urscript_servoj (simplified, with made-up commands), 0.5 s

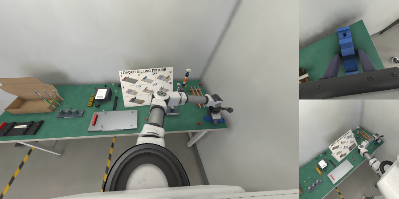R joints 7 74 97 80 99 57 14, 599 -518 18, -8 -40 -91, -98 20 -1, 48. Torso joints 674. Base. Head -3 50. Camera 247 -4 701, 64 -3 -77, -5 -100 0
servoj([0.1180, 1.2954, 1.7013, 1.4032, 1.7282, 0.9866, 0.2527])
rq_move(143)
set_torso([0.674])
set_base([0.000, 0.000, 0.0000])
set_head([-0.0509, 0.8732])

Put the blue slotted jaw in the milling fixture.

rq_move(255)
